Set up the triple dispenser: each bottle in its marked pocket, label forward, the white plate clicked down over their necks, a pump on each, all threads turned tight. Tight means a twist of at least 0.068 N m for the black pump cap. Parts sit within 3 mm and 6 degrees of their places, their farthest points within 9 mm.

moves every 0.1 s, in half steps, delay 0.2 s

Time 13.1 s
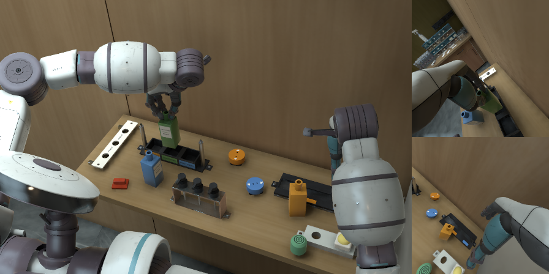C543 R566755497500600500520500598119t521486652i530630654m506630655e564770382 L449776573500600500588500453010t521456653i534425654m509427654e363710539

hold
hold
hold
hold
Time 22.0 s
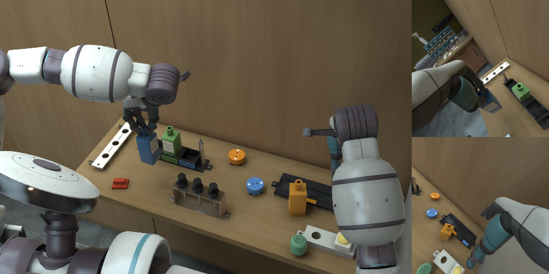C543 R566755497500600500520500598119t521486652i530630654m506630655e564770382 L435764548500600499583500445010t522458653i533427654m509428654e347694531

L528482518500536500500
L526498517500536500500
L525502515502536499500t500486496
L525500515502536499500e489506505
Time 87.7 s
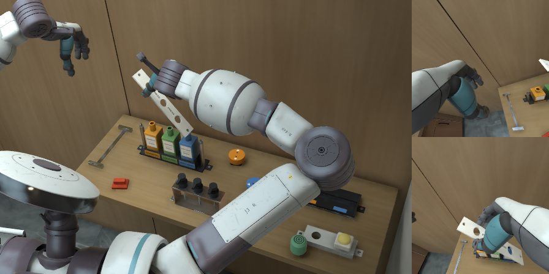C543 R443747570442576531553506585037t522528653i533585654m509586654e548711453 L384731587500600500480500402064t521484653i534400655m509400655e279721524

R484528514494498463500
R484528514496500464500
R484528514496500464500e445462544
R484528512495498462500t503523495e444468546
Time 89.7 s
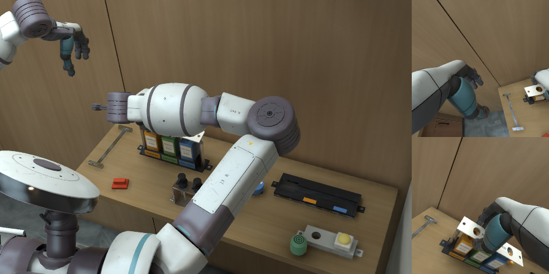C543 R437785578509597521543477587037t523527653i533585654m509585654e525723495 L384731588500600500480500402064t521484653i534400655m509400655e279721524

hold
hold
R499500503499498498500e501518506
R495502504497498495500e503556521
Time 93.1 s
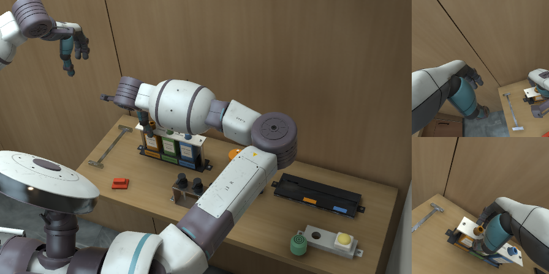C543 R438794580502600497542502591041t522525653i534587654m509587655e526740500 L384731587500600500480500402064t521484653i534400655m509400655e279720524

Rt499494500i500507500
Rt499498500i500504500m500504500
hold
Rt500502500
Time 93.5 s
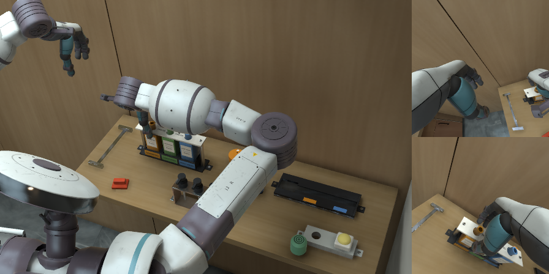C543 R438794580502600497542502591055t522519653i534594655m509595655e526740500 L384731587500600500480500402064t521484653i534400655m509400655e279720524

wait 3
R502498499500496500500
R505494497501492502500
R511486495501488502500
R517482494501482502500
R517480499503474501500
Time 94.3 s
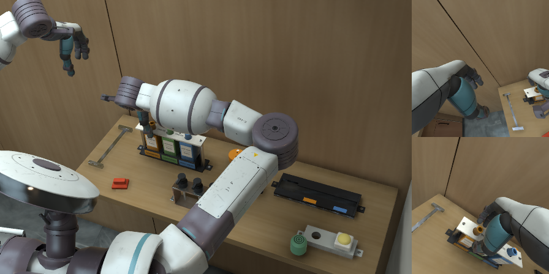C543 R438793580502600497540502592053t522521653i534595655m509595655e527740499 L384731587500600500480500402064t521484653i534400655m509400655e279720524

R519482507503470501500
R516488524502470504500e524514480
R512498534500474504500e516520488
R508506531501480502500e507518497
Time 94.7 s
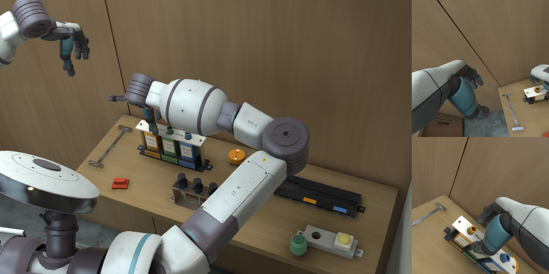C543 R442789580502600499523501597053t522521653i534595655m509595655e533739493 L384731587500600500480500402064t521484653i534400655m509400655e279720524

R507506523501486502500
R504512514501492502500
R503516505
R500522500
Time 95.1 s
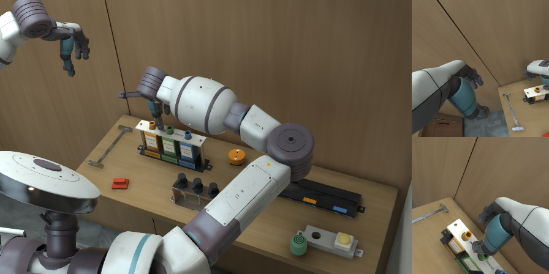C543 R444790586500600499507501600053t522521653i534595655m509595655e535743491 L384731587500600500480500402064t521484653i534400655m509400655e279721524

R500522500
R500528500
R501532502
R501532502
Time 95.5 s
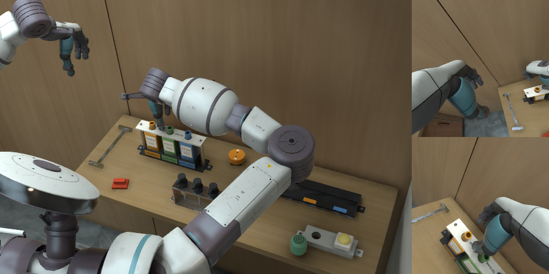C543 R444791587499600499506501600052t521522653i534595655m509595655e536744491 L384731587500600500480500402064t521484653i534400655m509400655e279720524

Rt501499501
hold
R501530502504500498500
Rt501498502
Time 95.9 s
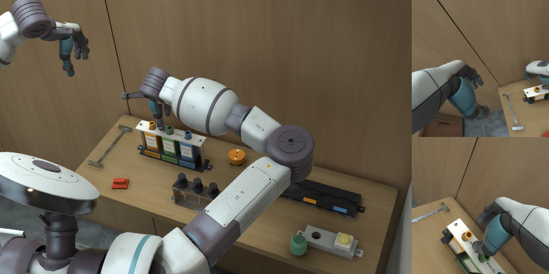C543 R444792587499600498506502600052t521522652i534595655m509595655e535744492 L384731587500600500480500402064t521484653i534400655m509400655e279721524

hold
hold
Rt502497501
R503534501
R503536501
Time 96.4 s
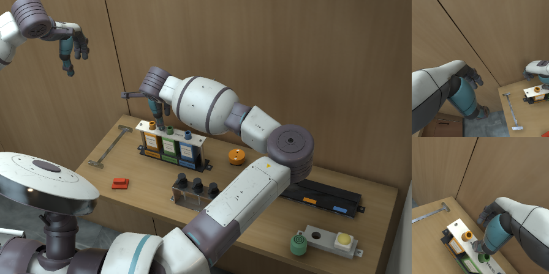C543 R444792587499600497505503600052t521522654i534595655m509595655e535744492 L384731587500600500480500402064t521484653i534400655m509400655e279721524

R503540501
R500542500
R500546500t502497500e504528500
Rt503496501e504526500 L501504506
hold
Rt503495501
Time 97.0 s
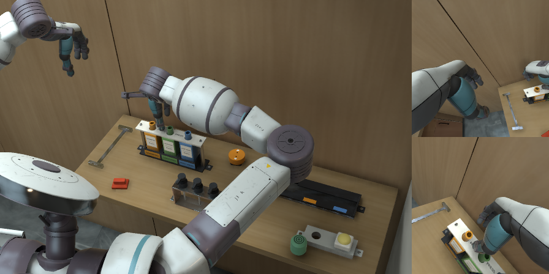C543 R444792587499600497505503600051t520523653i534595655m509595655e535744492 L384730586500600500480500402064t521484653i534400655m509400655e279720524

Rt504494501
hold
R503544501
hold
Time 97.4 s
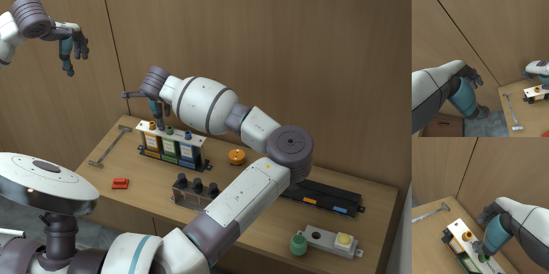C543 R444792587499600496505504600052t520522653i534595655m509595655e535745492 L384731587500600500480500402064t521484653i534400655m509400655e279721524

Rt504494502
R501542502t502498501i500498500m500497499
R501532502t501502501i500495500m500494500
R500520500t500503501
R500494500t500503500i500496500m500496500
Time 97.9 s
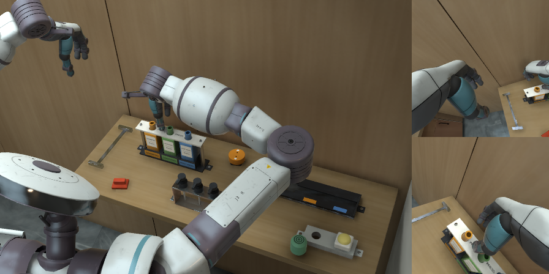C543 R444792587499600496505504600051t521522653i534594655m509593654e535745492 L384731586500600500480500402064t521484653i534400655m509400655e279721524

R502466499t501504500e502488495
R504436489506498499500i500498500m500498499e507476486 Le499494498
R508426470504492500500t501509498i499495499m500495498e513468476
R517448439502486499500t500501500i500499500m500500501e536486454
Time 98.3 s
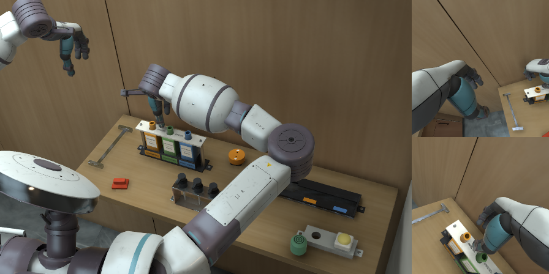C543 R444787587499600498505502600042t521526653i534589655m509589654e535743491 L384731588500600500480500402064t521484653i534400655m509400655e279721524

R523476414500480500500t500502500i500499500m500499500e551500436
R528496405500478500500t499497501i500502501m500503501e558512426
R527496403500478500500e554510423
R525502399498476501500e551514421
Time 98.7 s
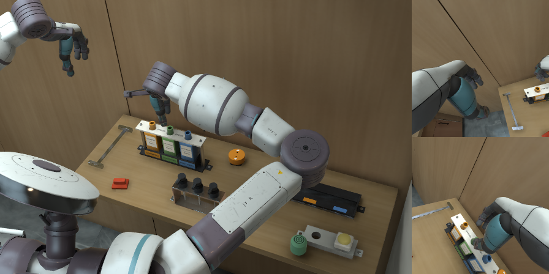C543 R448778573500600500494500600037t522529653i534587654m509587654e542740482 L384731587500600500480500402064t521484653i534400655m509400655e279720524

R525500399498476501500t500499500e547516418
R528502400496478502500e544516415
R529502402496478502500e540516412
R528502405498476501500e537516410
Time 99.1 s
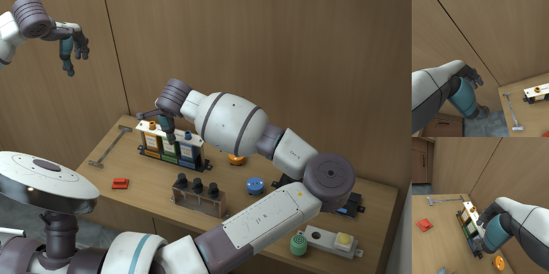C543 R453778551500600501477499597040t521528653i533588655m509588654e554742465 L384731587500600500480500402064t521484653i534400655m509400655e279720524

R525506408498478501500e531518412
R520514422497482499500e525522426
R516528440496486500500e518522440
R510538464496490502500
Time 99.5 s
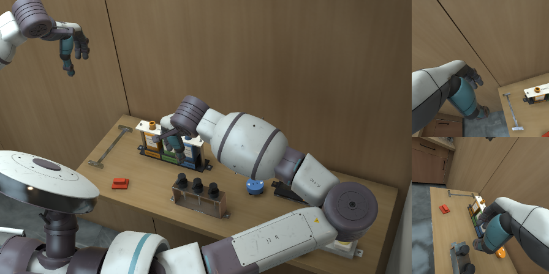C543 R459778531500600501462499592040t521528653i533588655m509588654e562746445 L384731587500600500480500402064t521484653i534400655m509400655e279720524

R506540484
R501534493498498501500
R501520497
R500510500
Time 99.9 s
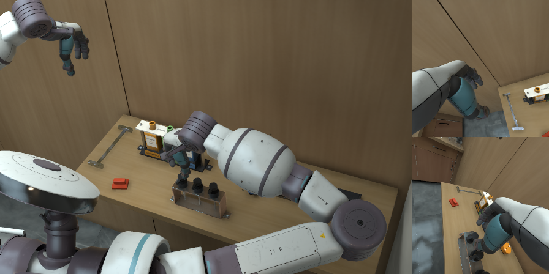C543 R461786524499600500456500590040t521528653i533588655m509588654e565750435 L384731587500600500480500402064t521484653i534400655m509400655e279720524

hold
hold
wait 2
R499506498
R499514498
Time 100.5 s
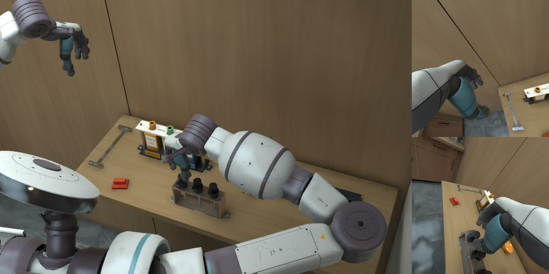C543 R461788524499600499456500590040t521528653i533588655m509588654e565751434 L384731587500600500480500402064t521484653i534400655m509400655e279720524

R500522500499500498500
R500526500
R500524500
R502516499
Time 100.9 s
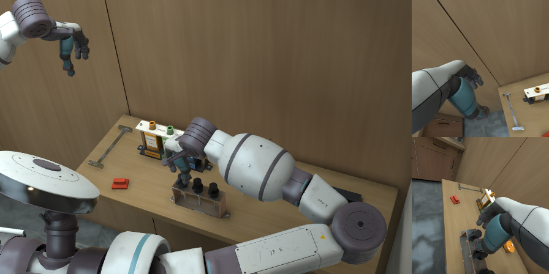C543 R461791524500600499456501590040t521528653i533588655m509588654e566752434 L384731587500600500480500402064t521484653i534400655m509400655e279720524

hold
hold
R498500501
hold
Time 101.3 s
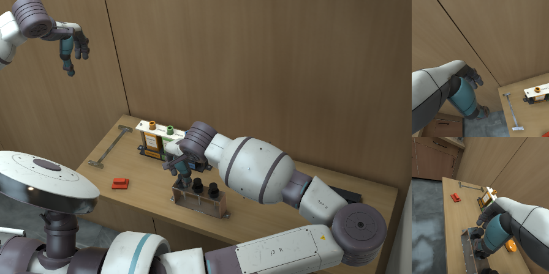C543 R461794524500600499456501590040t521528653i533588655m509588654e566753434 L384731587500600500480500402064t521484653i534400655m509400655e279720524

hold
hold
Rt500503500i500495500m500497500
Rt500505500i500494500m500495500
Ri500494499
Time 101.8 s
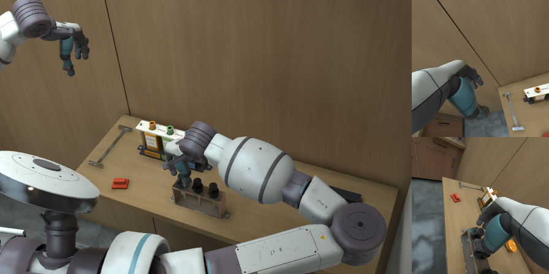C543 R461794524500600499456501590040t521528653i533588655m509588654e566753434 L384731587500600500480500402064t521484653i534400655m509400655e279720524

Rt500504500i500494499m500495500
Rt500503500i500494500m500495500
Rt500503500i500496500m500495500
Rt500504500i500496500m500495500
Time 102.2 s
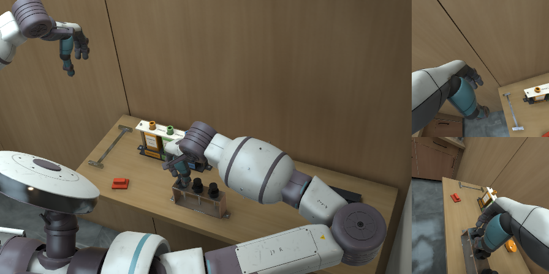C543 R461794524500600499456501590028t521533653i533580654m509583654e566753434 L384731587500600500480500402064t521484653i534400655m509400655e279720524

Rt500504500i500495500m500495500
Rt500504500m500495500
Rt500504500i500495500m500495500
Rt500501500i500499500m500499500
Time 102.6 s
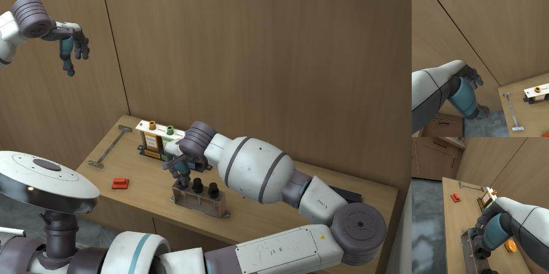C543 R461794524500600499456501590018t522537653i533575655m509576655e566753434 L384731587500600500480500402064t521484653i534400655m509400655e279720524

Rt500509497i499496498m500497498
Rt501518494i499493497m499493496
Rt502524492i498489496m499490495
R500494500t502521493
R500486500m500489495
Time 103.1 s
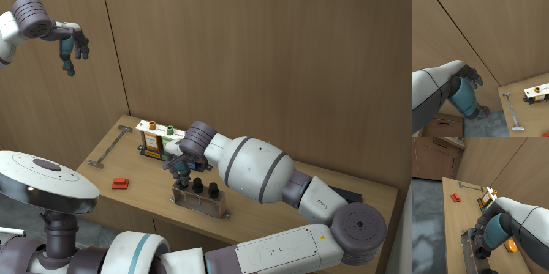C543 R461794524500600499456501590014t521539653i533573654m509575654e566753434 L384731587500600500480500402064t521484653i534400655m509400655e279720524

R500468500i498489496e501494502
R500450500e499492507
R499436498
R500428500
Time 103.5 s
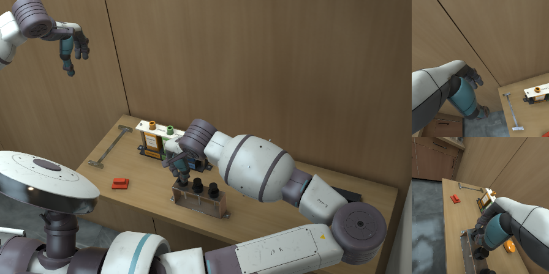C543 R461791524500600499456501590013t522540652i533572654m509575654e566752434 L384731587500600500480500402064t521484653i534400655m509400655e279720524

R501420502
R501414502e492470517
R501414517500498500500e490472527
R504422540500494500500e486472540
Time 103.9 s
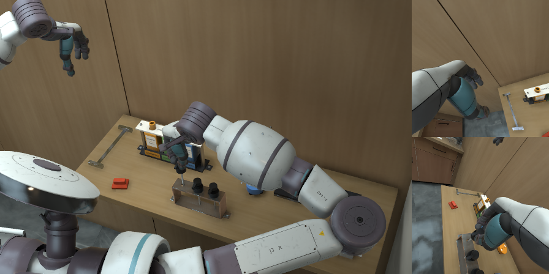C543 R461775524500600499456501590013t522540652i533572654m509575654e565746436 L384731587500600500480500402064t521484653i534400655m509400655e279720524

R507442565500492500500e482476551
R508470587500490500500e481488558
R509492600500488500500e476498567
R510500601500488500500e477502564
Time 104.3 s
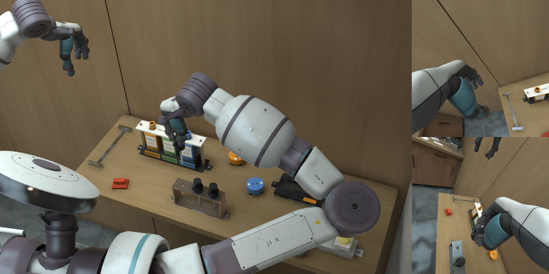C543 R462759532500600499453500588013t522540652i533572654m509575654e562741444 L384731587500600500480500402064t521484653i534400655m509400655e279720524

R510502595500490500500e475500560
R509502584502490499500e476500553
R507504570502492499500e482504542
R506506555502494499500e485506534
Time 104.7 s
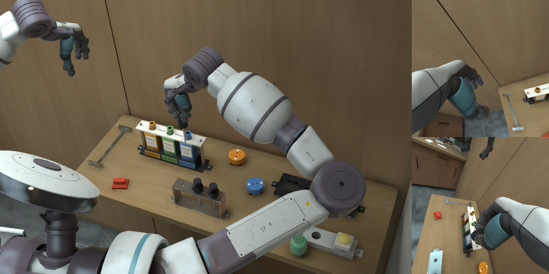C543 R464757553499600498445501584013t522540652i533572654m509575654e557740458 L384731587500600500480500402064t521484653i534400655m509400655e279720524

R505508538502496499500e492504519
R501512522
R500508509
R501504502
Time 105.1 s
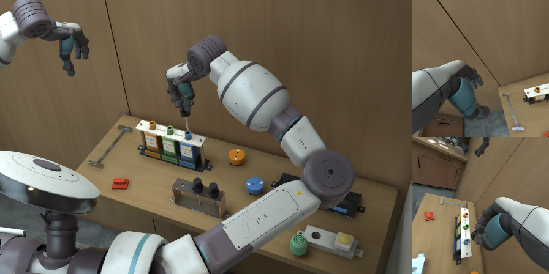C543 R465759565500600498441501581013t522540652i533572654m509575654e553741466 L384731587500600500480500402064t521484653i534400655m509400655e279720524

hold
R500500500
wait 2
R500506500501498502500
R500514500504498503500
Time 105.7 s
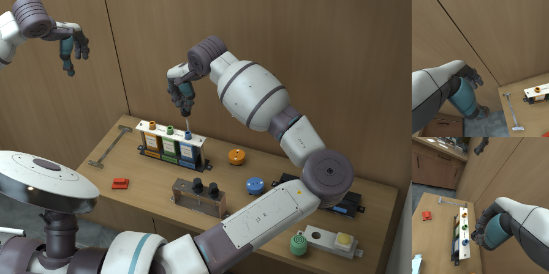C543 R465760567500600499441501581013t522540652i533572654m509575654e553741466 L384731587500600500480500402064t521484653i534400655m509400655e279720524

R500522500504500503500
R500524500
R500534500
R500546500e507522497
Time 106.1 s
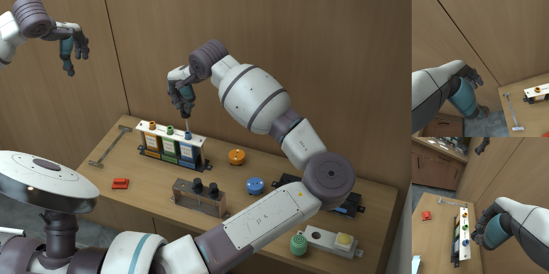C543 R465763567499600501440499580013t522540652i533572654m509575654e554743465 L384731587500600500480500402064t521484653i534400655m509400655e279720524

R500552500e506528495
R500552500t503521493e505522496
R500542500e506514493
R500530500e506512493
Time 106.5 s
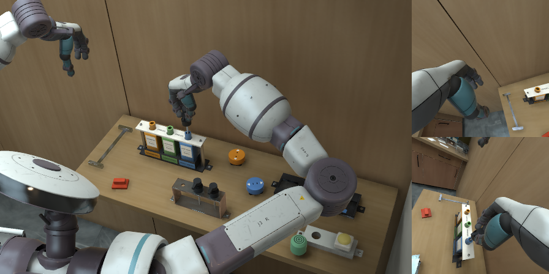C543 R465772567499600501440499580013t522540652i533572654m509575654e555747464 L384731587500600500480500402064t521484653i534400655m509400655e279720524

R500522500e505514496
R500516500
R500512500
R500510500
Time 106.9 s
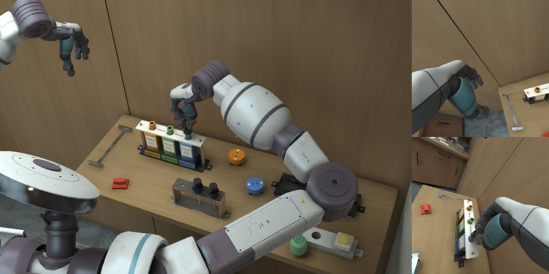C543 R465779567498600501440499580013t522540652i533572654m509575654e556750463 L384731587500600500480500402064t521484653i534400655m509400655e279720524

R500512500
R500510500
R500506500
hold
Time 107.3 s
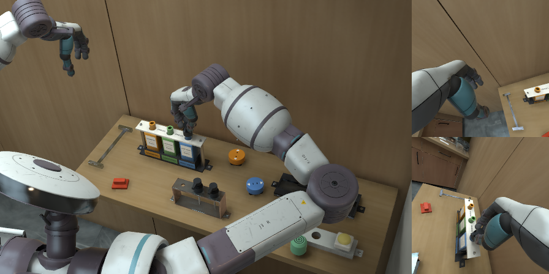C543 R465782567498600501440499580013t522540652i533572654m509575654e556751463 L384731587500600500480500402064t521484653i534400655m509400655e279720524

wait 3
Rt501510497i499495498m499494498
Rt499500500i500499500m500499500
Rt500499500i500501500m500501500
hold
Rt501500500i500501500m500501500
Rt500499500i500502500m500501500
Rt500495500i500506500m500506500
Rt500490500i500513500m500511500
Rt500490500i500513500m500512500
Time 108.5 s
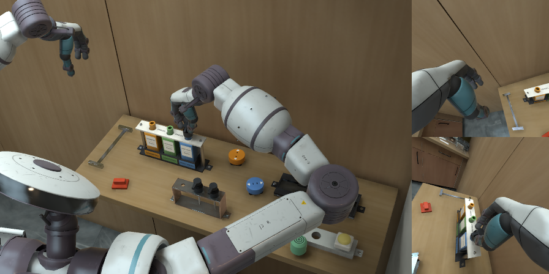C543 R465782567498600501440499580017t522537653i534574654m509576654e556751462 L384731587500600500480500402064t521484653i534400655m509400655e279720524

Rt500494500i500508500m500507500
Rt500499500m500502500
hold
hold
